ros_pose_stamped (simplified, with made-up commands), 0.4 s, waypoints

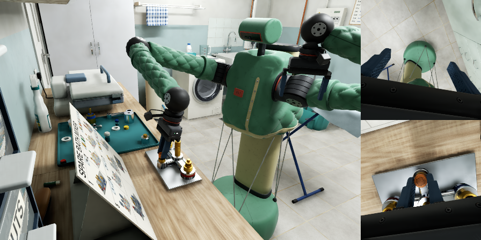R 780 60 929, 26 -8 -96, -29 -96 0, 23. L 416 361 1157, -1 0 -100, 50 -86 0, 110. Base. Camera 1226 622 1384, -63 -66 -41, -73 68 2
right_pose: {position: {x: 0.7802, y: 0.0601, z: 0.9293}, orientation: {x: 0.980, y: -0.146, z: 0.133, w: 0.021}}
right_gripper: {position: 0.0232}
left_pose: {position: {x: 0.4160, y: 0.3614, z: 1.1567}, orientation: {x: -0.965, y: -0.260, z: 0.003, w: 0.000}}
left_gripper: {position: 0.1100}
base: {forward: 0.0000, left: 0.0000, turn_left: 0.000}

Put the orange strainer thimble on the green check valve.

right_pose: {position: {x: 0.7803, y: 0.0606, z: 0.9230}, orientation: {x: 0.980, y: -0.146, z: 0.133, w: 0.021}}
right_gripper: {position: 0.0000}
left_pose: {position: {x: 0.4159, y: 0.3615, z: 1.1567}, orientation: {x: -0.966, y: -0.260, z: 0.003, w: 0.001}}
